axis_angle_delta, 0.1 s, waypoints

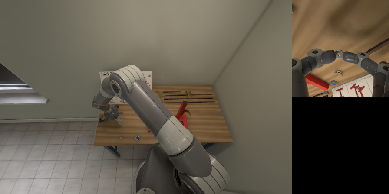R 356 468 58, 8 -22 -97, 62 78 -12, 12, tips 0 -21 158, 30 110 169, 0 14 160, -30 101 173. Base. Camera 8 173 981, 54 12 -83, 22 -98 0

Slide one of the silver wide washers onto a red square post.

position: 0.6 -4.9 2.3; rotation: -0.84 -0.40 -0.36 16.6; gripper: 0.0; thumb: 0.0 0.2 -0.1; index: 0.0 0.0 0.0; middle: 0.0 -0.6 -0.3; ring: 0.0 0.0 0.0
base: 0.0 0.0 0.0
